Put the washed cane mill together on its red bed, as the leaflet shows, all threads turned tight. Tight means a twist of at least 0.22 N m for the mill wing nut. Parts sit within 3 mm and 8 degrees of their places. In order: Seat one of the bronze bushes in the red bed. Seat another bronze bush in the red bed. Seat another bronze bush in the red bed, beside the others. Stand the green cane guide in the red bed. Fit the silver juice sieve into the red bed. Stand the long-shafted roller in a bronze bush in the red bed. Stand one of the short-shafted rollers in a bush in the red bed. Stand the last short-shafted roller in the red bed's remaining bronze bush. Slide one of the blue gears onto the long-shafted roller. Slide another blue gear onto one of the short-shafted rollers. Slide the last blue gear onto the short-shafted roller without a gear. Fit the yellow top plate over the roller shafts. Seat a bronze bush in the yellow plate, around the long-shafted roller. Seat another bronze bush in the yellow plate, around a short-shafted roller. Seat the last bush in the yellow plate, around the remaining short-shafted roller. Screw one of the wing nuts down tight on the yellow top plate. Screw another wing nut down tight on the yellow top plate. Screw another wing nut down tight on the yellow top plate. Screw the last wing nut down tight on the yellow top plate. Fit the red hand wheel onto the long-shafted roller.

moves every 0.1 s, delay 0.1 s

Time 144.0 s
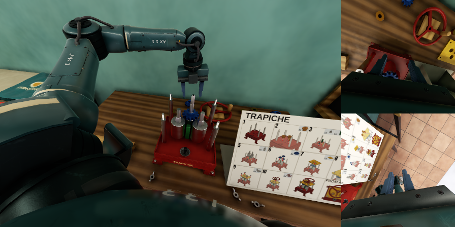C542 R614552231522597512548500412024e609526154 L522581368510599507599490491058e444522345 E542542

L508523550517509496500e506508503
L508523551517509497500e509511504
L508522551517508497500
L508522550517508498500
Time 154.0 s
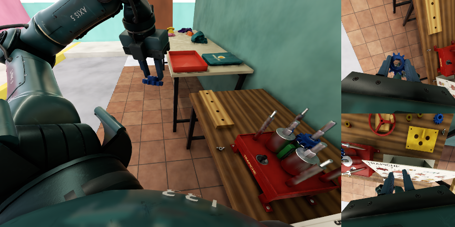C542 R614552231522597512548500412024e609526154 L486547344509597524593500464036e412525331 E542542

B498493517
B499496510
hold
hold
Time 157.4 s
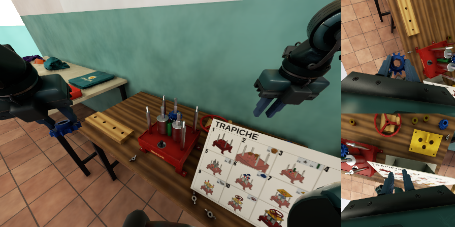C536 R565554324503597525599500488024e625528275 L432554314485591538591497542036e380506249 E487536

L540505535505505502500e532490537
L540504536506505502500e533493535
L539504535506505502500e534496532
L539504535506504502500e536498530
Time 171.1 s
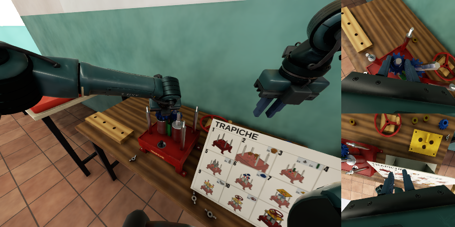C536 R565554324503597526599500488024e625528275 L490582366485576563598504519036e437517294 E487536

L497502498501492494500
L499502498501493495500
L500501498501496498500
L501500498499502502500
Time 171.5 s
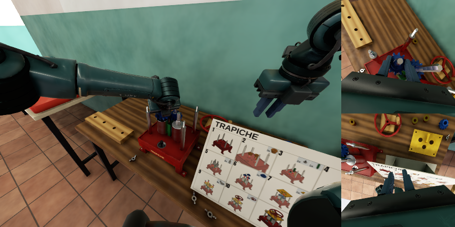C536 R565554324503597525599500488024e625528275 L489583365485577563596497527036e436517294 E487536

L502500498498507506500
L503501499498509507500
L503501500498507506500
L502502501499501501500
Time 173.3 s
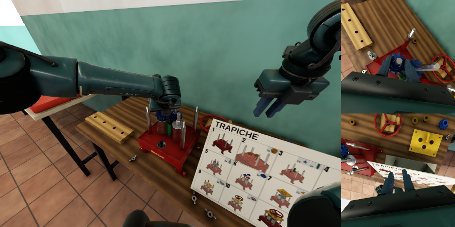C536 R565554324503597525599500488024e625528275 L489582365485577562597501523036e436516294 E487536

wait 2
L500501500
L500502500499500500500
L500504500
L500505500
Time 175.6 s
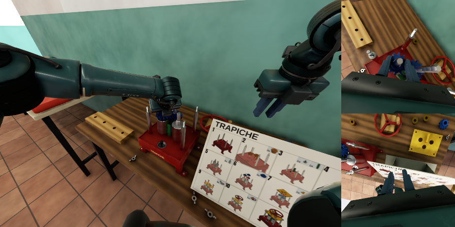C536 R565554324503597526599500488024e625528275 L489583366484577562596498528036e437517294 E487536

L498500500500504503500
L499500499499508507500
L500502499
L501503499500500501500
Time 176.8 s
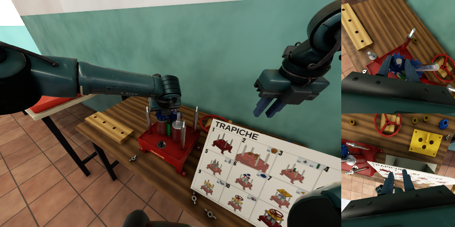C536 R565554324503597525599500488024e625528275 L489581365484577562597501523036e436516294 E487536

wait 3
L500501500
L500503500
L501505500
L501505500
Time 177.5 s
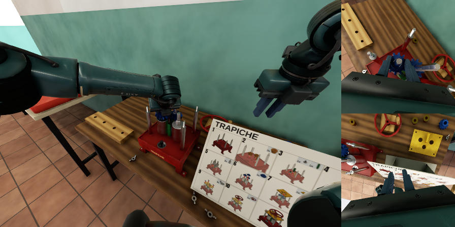C536 R565554324503597525599500488024e625528275 L489582365485577562597501523036e436517294 E487536

L500504500
L500504500500500500500
hold
hold
L500501499
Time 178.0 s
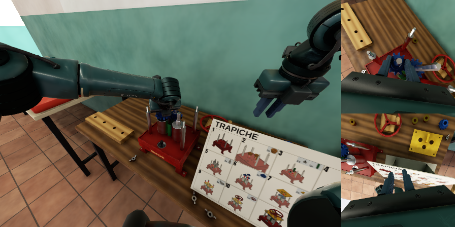C536 R565554324503597526599500488024e625528275 L490583365485576563597500523036e436517294 E487536

L500498499
L500497500499504501500
L500497500500509500500
L500499500500510500500
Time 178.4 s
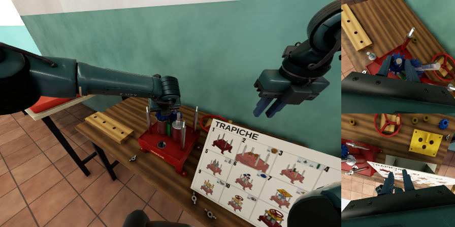C536 R565554324503597525599500488024e625528275 L489582365487577563598502519036e436517294 E487536

L501500500500508500500
L500502499
L500504499
L500506499
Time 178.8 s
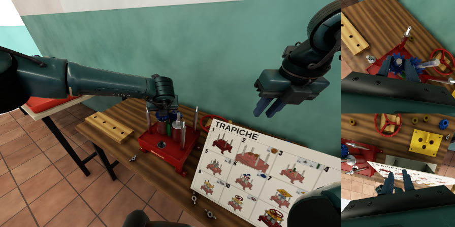C536 R565554324503597525599500488024e625528275 L490582365493576564600501510036e432516293 E487536

L500507499
hold
hold
hold
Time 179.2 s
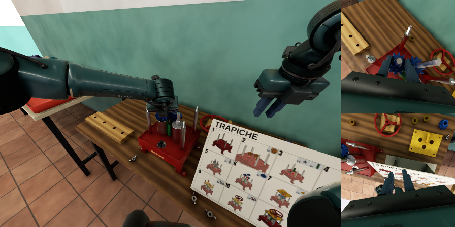C536 R565554324503597526599500488024e625528275 L490583365493576564599501510036e432517294 E487536

hold
L500502500499501500500
L501500499499502501500
L501500499499506501500
L501500499499510500500
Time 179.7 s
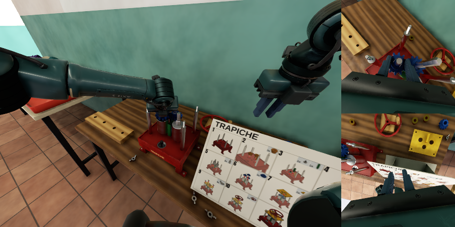C536 R565554324503597525599500488024e625528275 L490583365494577564600502508036e432517293 E487536

L500500499499508500500
hold
L499501500500497500500
L499502500500494500500
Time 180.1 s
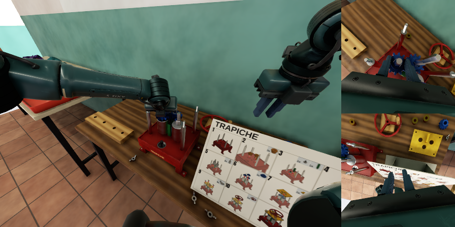C536 R565554324503597525599500488024e625528275 L490583365499577564600502500036e429517293 E487536

L499503500500495500500
L500503500
L500502500
hold
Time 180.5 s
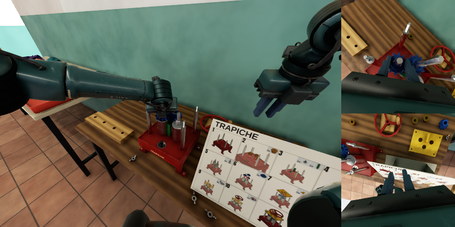C536 R565554324503597525599500488024e625528275 L490584365496577564600501505036e431517294 E487536

hold
L500501500
L500503500
L499503500500496500500
L499502500500491500500
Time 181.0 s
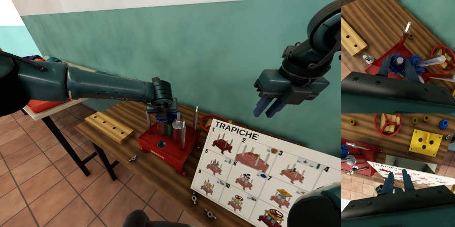C536 R565554324503597525599500488024e625528275 L490585365495577564600501506036e431518294 E487536

L499501500500489501500e516498501
L500501500500489501500
L500500500500493500500
L500500500500498499510
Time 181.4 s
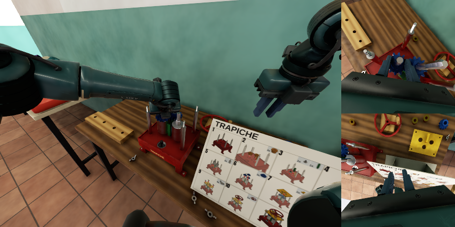C536 R565554324503597525599500488024e624528275 L490585365485577562598502521036e436517294 E487536

hold
L500500500
hold
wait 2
R507505503500502500534 L500491500
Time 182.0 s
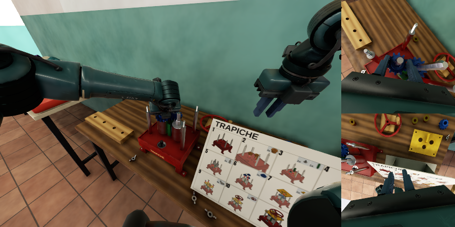C536 R565554324503597525599500488024e625528275 L490585365485577562598501521046e436518294 E487536

R515510506500505500500 L499481499
R524517510499508500500 L495471495499499500500
R532522514499511499500 L489465490
R538525517499513499500 L480468482498498499500
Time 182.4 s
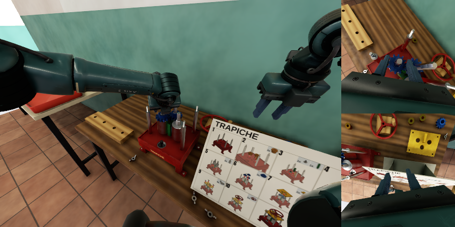C536 R571558326504597525598500482047e626533273 L489578364485577562598501522046e435514293 E487536

R540527517500514499500 L470476474496497498500
R541529518500515499500 L463485469495496497500
R542529518500515499500 L460491466495496497500
R543529518500514499500 L460494464494495497500
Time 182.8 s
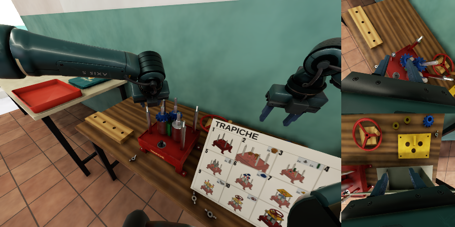C536 R588570334510597522592499462058e628542268 L477567354485580557597500525046e421506286 E487536

R543528519501514498500 L459494464494495497500
R542528519501515498500 L459495464494495497500e460494471
R542528519501515498500 L458495464494495497500e461495468
R543528519502514498500 L459495464495495498500
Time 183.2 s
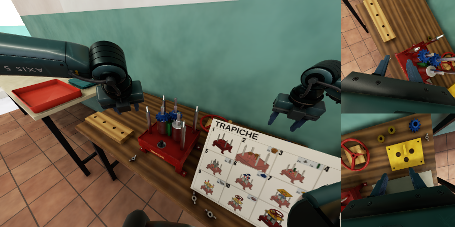C536 R606582342516597519582498443058e629546265 L460564339485585550595497532046e403503275 E487536

R543528518502514498500 L459495464495495498500
R542527518502515498500 L458494464494495498500
R542527519502515498500 L458494464494495498500
R542527520503514498500 L459495464494495498500
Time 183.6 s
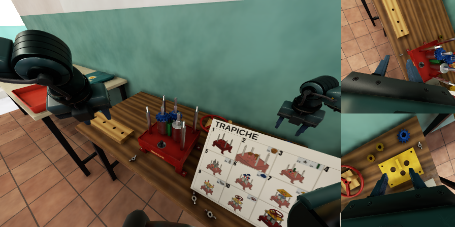C536 R624595350522596516568497426058e629544267 L442561323485589543592496539046e386504259 E487536

R543527519503514497500 L459494464494495498500e473513456
R542526519503514497500e491495525 L459494464494495498500e476516455
R540525519503513497500e489499528 L459494464494495499500e478521456
R535523517503512498500e488502527 L458494464494495499500e481525457
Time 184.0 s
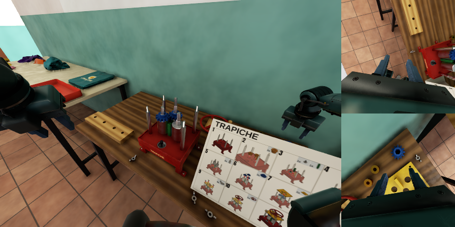C536 R643606358528595514551498414058e626541276 L425558308486593535589496545046e374510240 E487536

R527518514503509498500 L459494464494495499500e484527459
R517519509502506499500 L462494466494495499500e488527464
R508520506502503499500 L466495471495496499500e492525470
R503516503 L474496478496496499500
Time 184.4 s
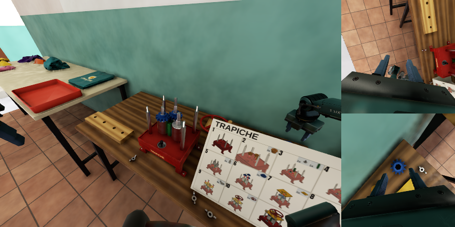C536 R655616363531594512538499407058e621542286 L408555292486595527586498551046e367522223 E487536

R500509502 L481497484497497500500
R500505501 L487499490498498500500
L492499494
L496499497
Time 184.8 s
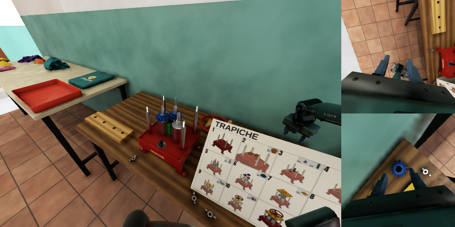C536 R655621364532594513537500407058e619543288 L399554285486596523584499554046e366529216 E487536

hold
hold
R502506501
R505512502500501500500
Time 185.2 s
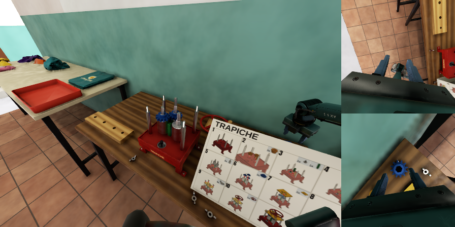C536 R655621364532594513537500407058e619543288 L398554284486596522584499555046e366530215 E487536

R507518503
R507520503500502500500
R505518502
R502513501
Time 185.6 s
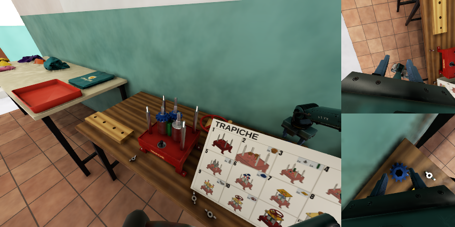C536 R658628365532594512535500406058e616547293 L398554284486596522584500555046e366530215 E487536

R501509500
R500506500
R500503500
hold
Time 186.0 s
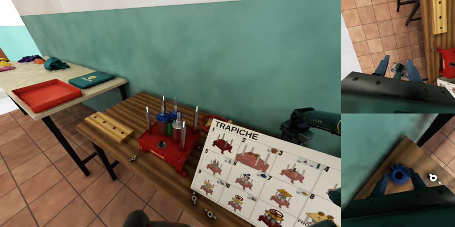C536 R658633365532594512535500406058e614550295 L398554284486596522584500555046e366529215 E487536

hold
R500500500500500500464
hold
hold
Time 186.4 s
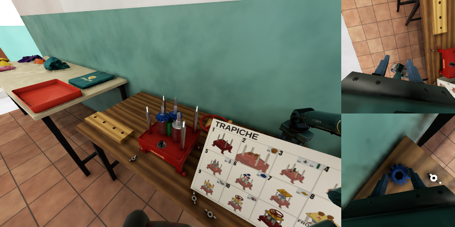C536 R658633365532594512535500406051e614550295 L398554284486596522584500555046e366529215 E487536

hold
hold
hold
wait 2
R500494499
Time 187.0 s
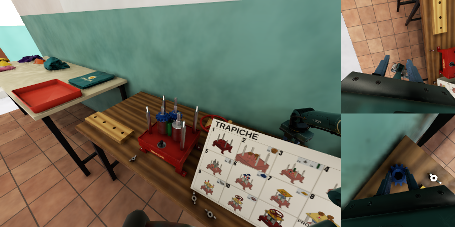C536 R658633365532594512535500406036e614550295 L398554284486596522584500555046e366529215 E487536

R498489499
R490487499500498501500
R481488499500497501500
R472485498499496501500
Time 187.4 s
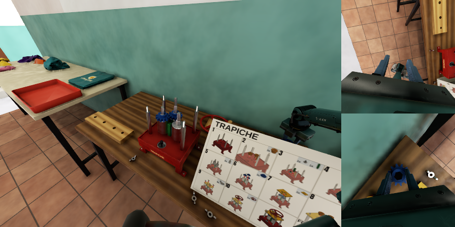C536 R656629365531594513537500407036e616547293 L398554284486596522584500555046e366529215 E487536

R463481498499494501500
R456478497499492501500
R453476496499492501500
R453476496499492501500
